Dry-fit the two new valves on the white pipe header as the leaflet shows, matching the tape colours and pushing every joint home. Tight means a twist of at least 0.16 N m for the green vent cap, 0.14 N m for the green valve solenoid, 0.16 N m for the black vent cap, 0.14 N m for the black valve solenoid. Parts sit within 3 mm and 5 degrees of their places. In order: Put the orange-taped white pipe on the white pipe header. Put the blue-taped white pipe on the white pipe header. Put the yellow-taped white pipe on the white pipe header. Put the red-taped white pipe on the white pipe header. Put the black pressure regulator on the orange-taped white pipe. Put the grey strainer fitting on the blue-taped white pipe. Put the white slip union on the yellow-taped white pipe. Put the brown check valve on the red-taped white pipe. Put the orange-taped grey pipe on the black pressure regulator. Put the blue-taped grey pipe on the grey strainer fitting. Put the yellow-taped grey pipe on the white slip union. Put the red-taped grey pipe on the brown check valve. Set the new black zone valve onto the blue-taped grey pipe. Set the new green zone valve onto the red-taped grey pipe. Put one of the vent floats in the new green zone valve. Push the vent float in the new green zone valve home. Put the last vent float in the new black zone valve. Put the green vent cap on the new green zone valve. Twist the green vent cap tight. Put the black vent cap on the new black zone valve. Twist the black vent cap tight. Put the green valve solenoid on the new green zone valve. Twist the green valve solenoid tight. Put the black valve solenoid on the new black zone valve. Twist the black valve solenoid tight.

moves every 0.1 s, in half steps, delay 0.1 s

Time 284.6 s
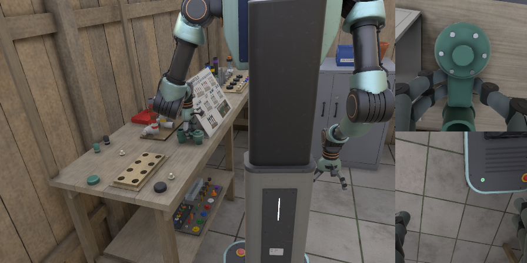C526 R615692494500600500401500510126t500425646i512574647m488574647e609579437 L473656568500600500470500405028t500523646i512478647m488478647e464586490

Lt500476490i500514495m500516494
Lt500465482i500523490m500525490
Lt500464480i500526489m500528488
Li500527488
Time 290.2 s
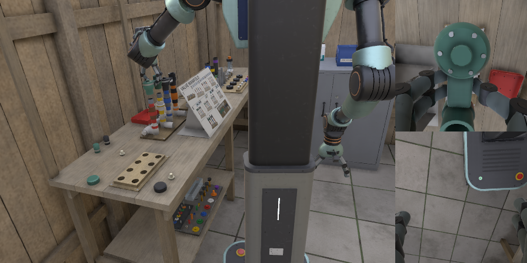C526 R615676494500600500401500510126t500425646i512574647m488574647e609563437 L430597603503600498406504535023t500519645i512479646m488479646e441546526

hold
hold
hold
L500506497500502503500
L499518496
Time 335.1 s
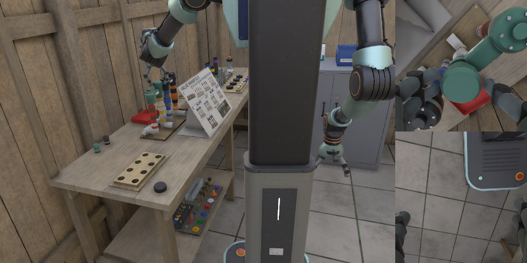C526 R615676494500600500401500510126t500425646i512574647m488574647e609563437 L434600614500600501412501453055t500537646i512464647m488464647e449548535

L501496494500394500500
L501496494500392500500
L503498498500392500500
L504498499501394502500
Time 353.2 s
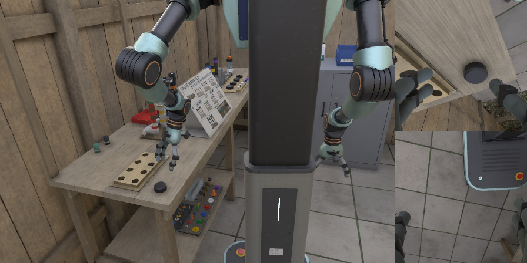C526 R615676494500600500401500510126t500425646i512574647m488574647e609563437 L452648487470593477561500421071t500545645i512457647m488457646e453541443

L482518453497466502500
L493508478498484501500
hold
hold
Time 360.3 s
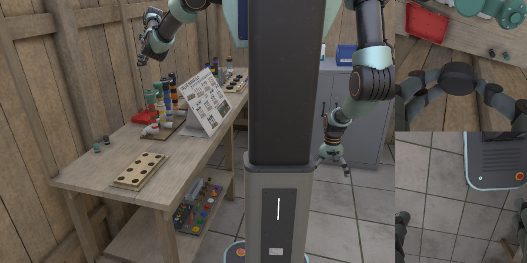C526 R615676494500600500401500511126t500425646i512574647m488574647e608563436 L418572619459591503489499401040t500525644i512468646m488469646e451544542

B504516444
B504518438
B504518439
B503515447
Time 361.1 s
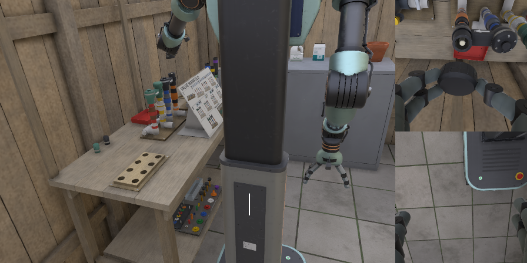C526 R608676481500600500407500537126t500425646i512574647m488574647e587563427 L451573654462591513463498407040t500525644i512468646m488469646e463544571

hold
hold
hold
hold
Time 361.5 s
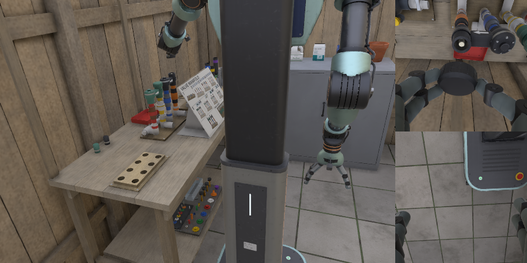C526 R609676481500600500407500536126t500425646i512574647m488574647e588563427 L451572653461591514464499407040t500525644i512468646m488469646e463544570

hold
hold
hold
R501506498e500508500 L501504496e502508501
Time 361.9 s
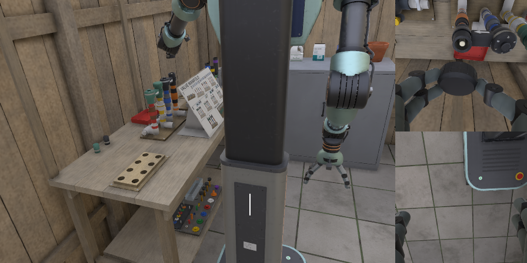C526 R609676481500600500407500536126t500425646i512574647m488574647e588563427 L451572653462591514464499407040t500525644i512468646m488469646e463544570

R501522498e500522500 L501520498e502522501
R501538498e500538503 L501536498e502536501
R501548498e502544504 L501546498e501544498
R501550498e502546504 L501548496e500546497
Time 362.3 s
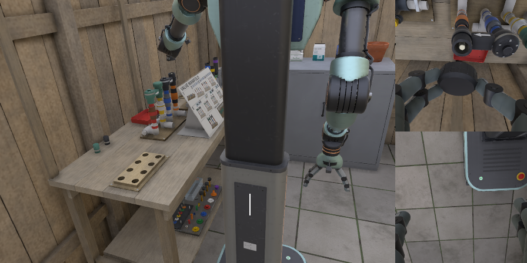C526 R609680481500600500407500536126t500425646i512574647m488574647e588567428 L451577653462591514464499407040t500525644i512468646m488469646e463548570

R500546497e500544503 L501544496e501544498
R500538497e498540499 L501536496e500540500
R500526497e498536493 L500524497e499536504
hold
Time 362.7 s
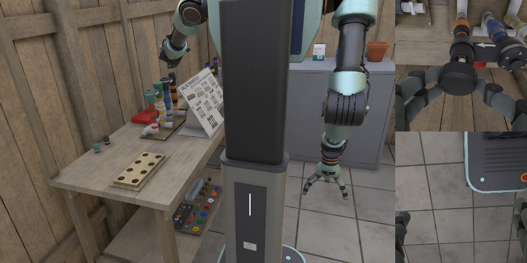C526 R609690481500600500407500536126t500425646i512574647m488574647e588576428 L451587653462591514464498407040t500525644i512468646m488469646e463557570

hold
R501500498 Lt500468486m500533488
hold
L502498497
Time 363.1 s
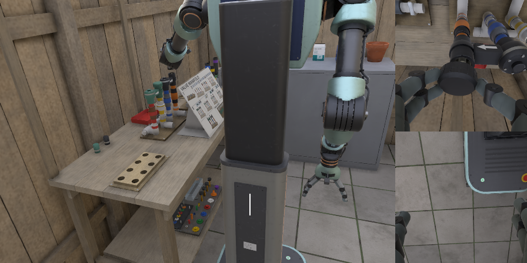C526 R609692481500600500407500536126t500425646i512574647m488574647e588579427 L451588653462591514464499407040t500525644i512468646m488469646e463559570

L501500496503500500500
L497504490512500504500
L493508487516500505500
L496506489512500504500
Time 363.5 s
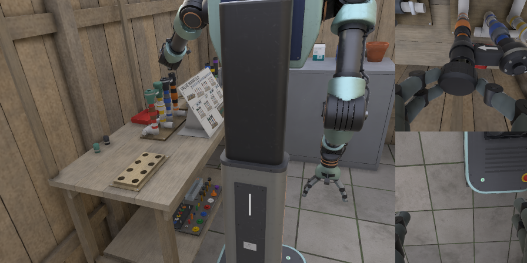C526 R609692481500600500407500536126t500425646i512574647m488574647e588579427 L451589653461590517464501407040t500526645i512468646m488470646e461561568

L499504494504500501500
L504506498
L504512498
L501518498
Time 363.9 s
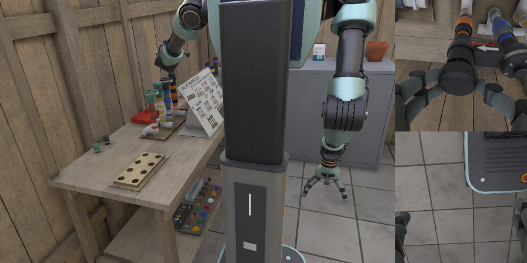C526 R609692481500600500407500536126t500425646i512574647m488574647e588579427 L450591652460589521464506407040t500526645i512468646m488470646e458562565

L500520497
L501516496
L501510496500506500500
L501506496500526500500
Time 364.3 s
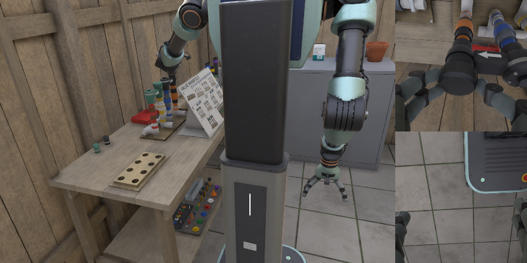C526 R609692481500600500407500536126t500425646i512574647m488574647e588579427 L450595652460589522464506407040t500526645i512468646m488471646e458563564

L496506495500552500500
L494506495498582499500
L491506496497600500500
L492506497497610500500
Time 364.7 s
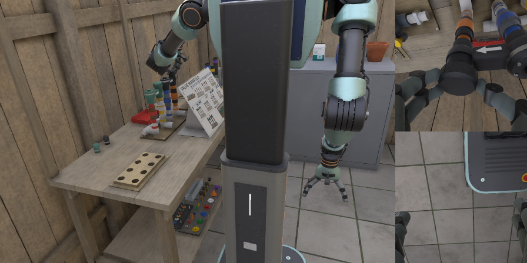C526 R609692481500600500407500536126t500425646i512574647m488574647e588579427 L449595652469589535434506425040t500526645i512468646m488471646e447561557

L494506498498608499500
L496506499498594499500
L496506502497584500500
L497506500497578500500
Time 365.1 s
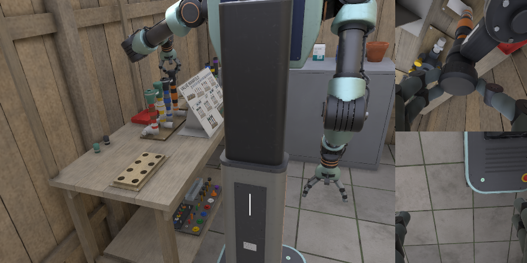C526 R609692481500600500407500536126t500425646i512574647m488574647e588579427 L449595652501589547401506490040t500526645i512468646m488471646e429543549

L499506502498576499500
L498506503500578500500
L499506502500568500500
L502506501499548502500
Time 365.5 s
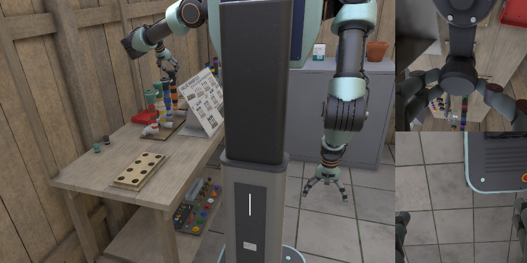C526 R609692481500600500407500536126t500425646i512574647m488574647e588579427 L448595653525589539410506543040t500526645i512468646m488471646e430543551

L503506500499536502500
L503506500499528502500
L501506498499528502500
L503506500500528500500
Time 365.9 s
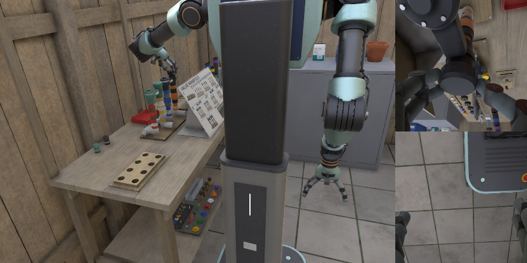C526 R609692481500600500407500536126t500425646i512574647m488574647e588579427 L448595654535589530426506567040t500526645i512468646m488471646e436546557

L503506500500526500500
L503506500499526502500
L503506500499526502500
hold
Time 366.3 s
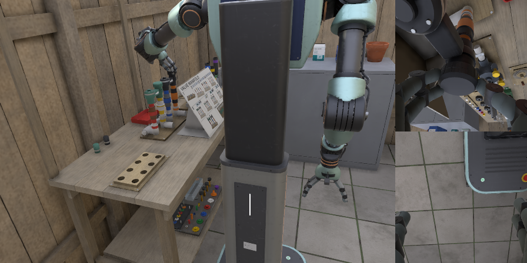C526 R609692481500600500407500536126t500425646i512574647m488574647e588579427 L448595654540589523440506580040t500526645i512468646m488471646e441547562

L502506497500506500500
hold
hold
L502504497t500475491i500523493m500524493
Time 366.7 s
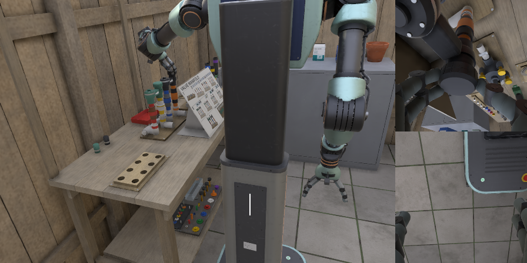C526 R609692481500600500407500536126t500425646i512574647m488574647e588579427 L449595654542588521446506584040t500526645i512468646m488471646e443547565

L504502498t500491498i500508499m500508499
L504500498t500501500i500499500m500499500
L504498498498498503500t500502500i500498500m500498500
L505500496493480512500t500502500i500497500m500497500
L506500495486458522500t500503500i500496500m500496500
L508500493480436523500t500508500i500495500m500495500
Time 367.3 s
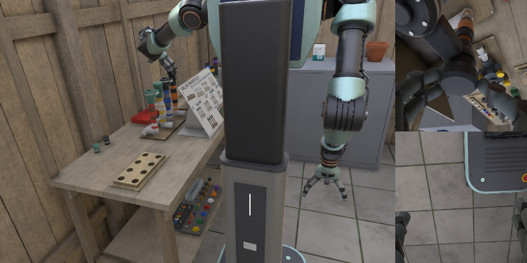C526 R609692481500600500407500536126t500425646i512574647m488574647e588579427 L449595654537590521441506581045t500529645i512466646m488468646e442547564

L506498495480420520500t500508500i500498500
L506498495477410517500t500505500i500501500m500498500
L507498498472400514500
L507498500470398507500m500501500
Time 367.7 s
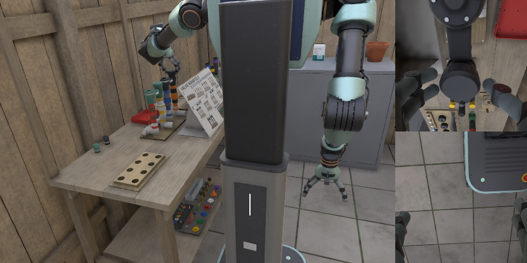C526 R609692481500600500407500536126t500425646i512574647m488574647e588579427 L449596653511598519407503537056t500537645i512463646m488464646e444551563

L506500502468396503500
L503498500476394499500
L502496497488396499500
L500496493497396500500
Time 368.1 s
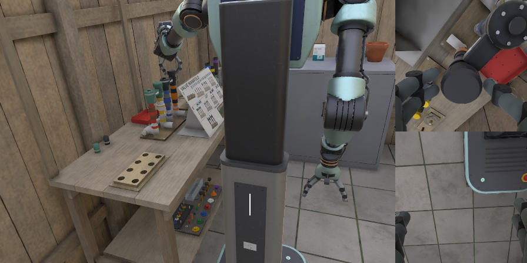C526 R609692481500600500407500536126t500425646i512574647m488574647e588579427 L450596653500600501407501463056t500537645i512464646m488464646e458550574

L500496493500394500500
L501498496502396501500
L503498500500394500500
L503498500500396500500
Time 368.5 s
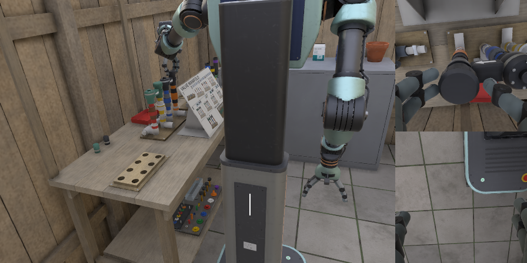C526 R608692481500600500407500536126t500425646i512574647m488574647e588579427 L450596653500600500459500409056t500537645i512464646m488465646e458550575

L504496498500396500500
L502496497500396500500
L502496497500394500500
L501498496502396501500
